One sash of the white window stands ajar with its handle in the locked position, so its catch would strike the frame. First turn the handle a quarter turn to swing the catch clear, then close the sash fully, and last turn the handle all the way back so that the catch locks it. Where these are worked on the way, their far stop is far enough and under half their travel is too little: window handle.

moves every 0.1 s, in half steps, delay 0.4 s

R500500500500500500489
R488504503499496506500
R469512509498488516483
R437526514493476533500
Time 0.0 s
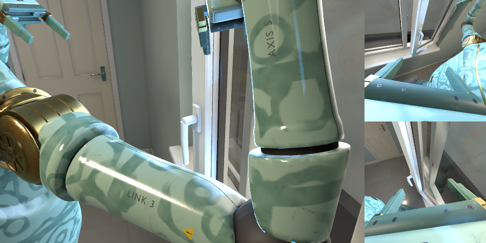C525 R523519363511561579599484499110e520554296 L419526434573560468466492406110e345551479

R405544516489464551490
R387552511486456564500
R384554504485454570489
R385552496485454574500
R391550491486456576489
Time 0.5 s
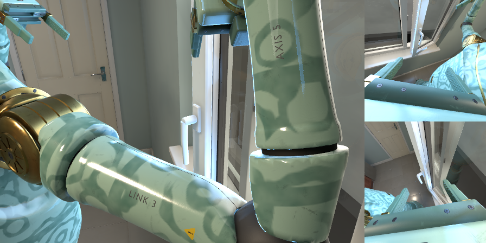C525 R513524365489564576599502513078e520555297 L419526434573560468466492406110e345551479

R396546486486458578500
R402540486486458578500
R412532485484458576500e429610517
R426524485484460576500e416596506
R446516487482460576500
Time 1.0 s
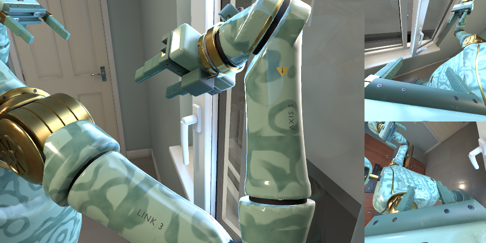C525 R483538365425543550564563544056e517574303 L419526434573560468466492406110e345551479

R463510492479458574500
R481508494481454570500
R498508498483450566500
R508510503484448564500
R515514507486446562500
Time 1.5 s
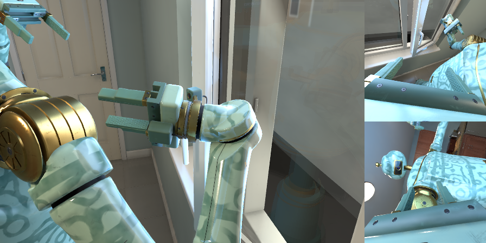C525 R464545361402482512488590541056e498602307 L419526434573560468466492406110e345551479

R519520510488442560500
R524524516492440559500
R526528521496438559500
R529532529500436556500
R532536539505436554500
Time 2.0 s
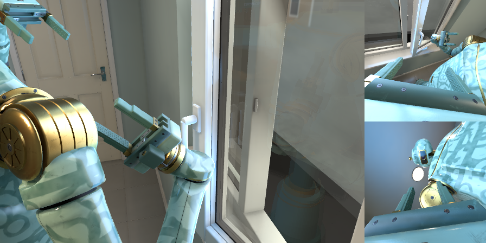C525 R466548362435428475425566505056e480614311 L419526434573560468466492406110e345551479

R533542547507438554500
R533546553512438555500
R532552557514436555500
R529558563516436555500
R525564570516438557500
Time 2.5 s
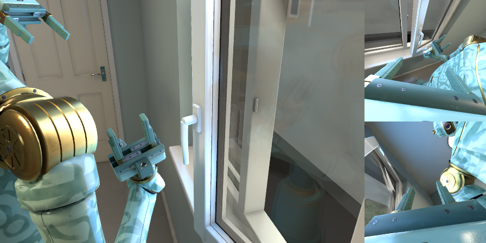C525 R473556369496410456413525457056e464621322 L419526434573560468466492406110e345551479

R522568576518440558500
R520572580518442558500
R518574579516446559500
R519574572514452555500
R518562558511464545500 L500498498
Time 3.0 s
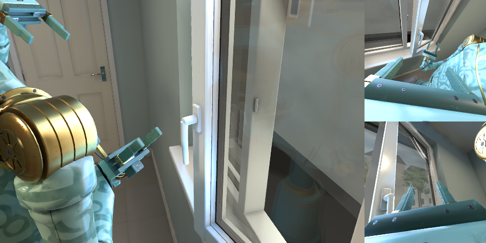C525 R482573388570437467455496411056e453623334 L419526434573560468466492406110e345551479

R516542537507478533500
R510522517504488520500
hold
hold
hold
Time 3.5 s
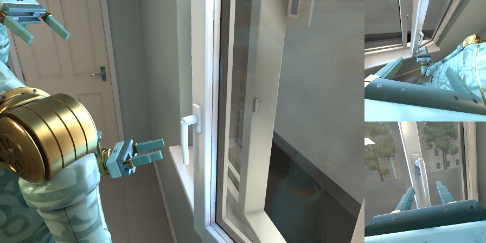C525 R486591408598481499498499400056e455623342 L418526434573560468466492406110e345551479

hold
hold
R502498498
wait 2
R504502500500500500494
R518508496
R535512492500500500486
